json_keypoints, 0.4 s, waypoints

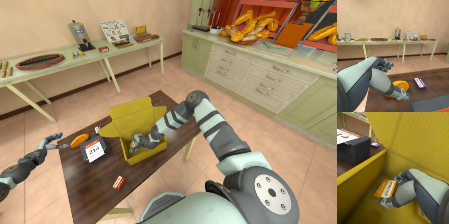R 488 36 27, 1 47 -88, 100 0 1, 34, tips 13 7 105, 13 69 105, 5 38 55, -9 35 48. L 614 363 133, 42 -68 -60, -89 -44 -13, 79, tips 13 6 104, 18 -86 105, 3 -86 105, -10 -86 102. Base. Head -24 49. Camera 127 -29 686, 60 -27 -75, -41 -91 0
{"right": {"points": [486.8, -20.3, 132.8, 460.5, 35.8, 26.5, 514.5, 35.6, 26.8], "thumb": [13.3, 6.7, 104.9], "index": [12.9, 69.1, 105.0], "middle": [5.0, 37.6, 54.6], "ring": [-8.6, 35.1, 48.4]}, "left": {"points": [563.1, 444.2, 205.2, 569.9, 341.1, 126.7, 658.0, 384.5, 139.8], "thumb": [12.6, 6.0, 104.4], "index": [17.7, -85.6, 105.1], "middle": [3.4, -85.7, 105.2], "ring": [-10.5, -86.1, 102.1]}, "base": [0.0, 0.0, 0.000], "head": [-0.423, 0.849]}

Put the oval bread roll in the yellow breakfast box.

{"right": {"points": [479.3, -26.7, 207.4, 446.3, 30.7, 101.9, 513.0, 30.5, 102.1], "thumb": [13.3, -1.0, 105.0], "index": [12.8, 79.1, 105.0], "middle": [5.0, 36.6, 60.6], "ring": [-8.6, 34.1, 53.4]}, "left": {"points": [602.9, 477.4, 160.3, 601.9, 378.2, 76.1, 694.1, 415.3, 91.3], "thumb": [12.7, 7.1, 104.0], "index": [17.7, -86.0, 105.3], "middle": [3.4, -85.9, 105.2], "ring": [-10.6, -86.1, 102.1]}, "base": [0.0, -0.1, 0.000]}
